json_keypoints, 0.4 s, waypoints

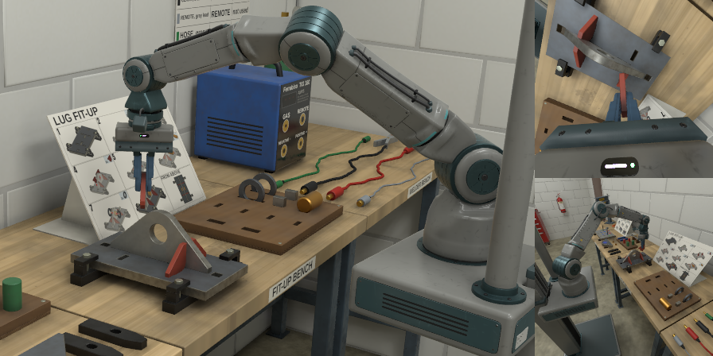R 630 265 990, 0 0 -100, 74 67 0, 9. Base. Camera -546 1505 1524, 55 -78 -29, -80 -59 6
{"arm": {"points": [629.9, 265.5, 1109.7, 619.0, 255.6, 989.8, 640.5, 275.3, 989.7]}, "base": [0.0, 0.0, 0.000]}

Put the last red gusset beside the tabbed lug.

{"arm": {"points": [612.6, 339.8, 1079.7, 602.5, 337.7, 959.8, 622.4, 341.5, 959.7]}}
